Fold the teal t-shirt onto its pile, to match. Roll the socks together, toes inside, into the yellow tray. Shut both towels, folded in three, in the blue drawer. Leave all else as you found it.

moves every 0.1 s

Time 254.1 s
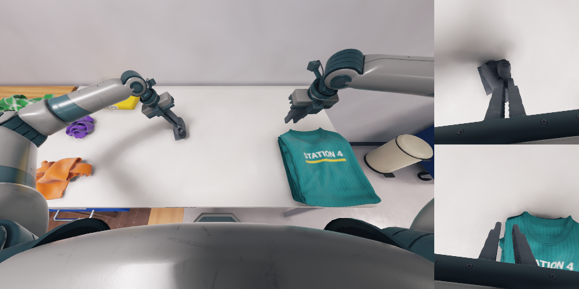C557 R574613355500597525600499502025e647536296 L449637368540591509589459521007e359575305 E500557

L484512495504498484500e476510465
L484514496504498486500e480508469
L485514496503498488500
L488513497503498490500
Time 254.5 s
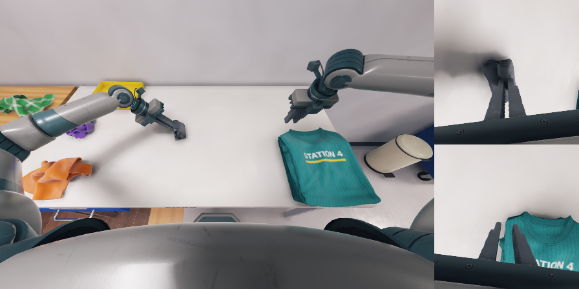C557 R574613355500597525600499502025e647536297 L444642367554583514581445521007e352578294 E500557

L492511497502499492500
L495507498
hold
hold
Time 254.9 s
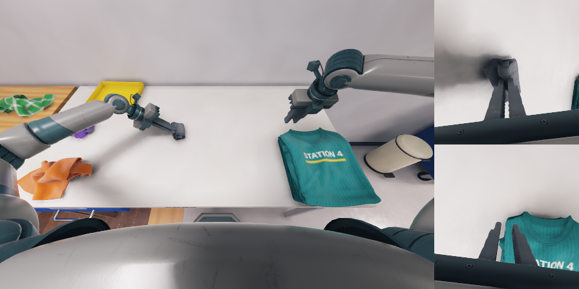C557 R574613356500597525600499502025e647536297 L442645367559579516576439520007e350579289 E500557

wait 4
L501499499
hold
hold
hold
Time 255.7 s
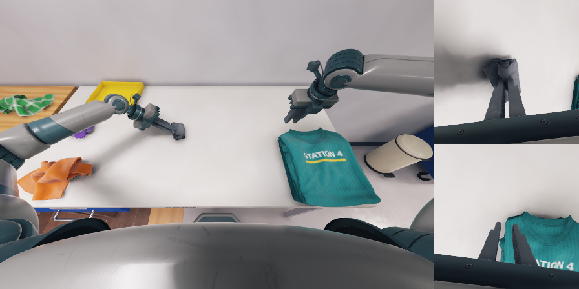C557 R574613356500597525600499502025e647536297 L442645367559579516576439520007e350579289 E500557

hold
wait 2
L501500499500500499517
hold
hold
